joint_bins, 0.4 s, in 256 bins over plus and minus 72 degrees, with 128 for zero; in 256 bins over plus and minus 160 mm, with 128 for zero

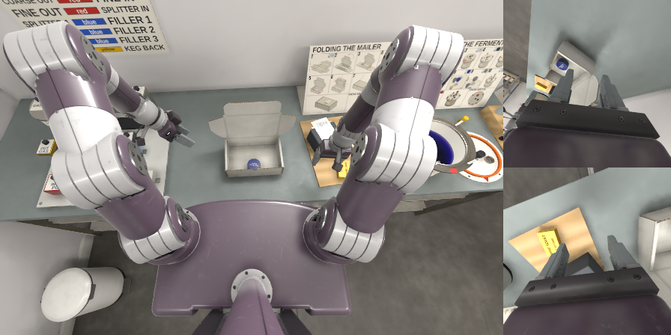R joints 18 37 20 117 4 8 -19, 349 -283 131, -3 2 -100, 5 100 2, 73. L joints 22 26 27 104 44 38 -120, 409 230 211, 8 -43 -90, 87 48 -15, 50. Torso joints 812. Base. Head 0 66. Camera 3 0 865, 40 0 -91, 0 -100 0

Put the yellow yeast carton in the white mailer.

157 132 125 118 130 135 101 199 128 128 128 128 128 128 128 135 128 128 128 128 128 128
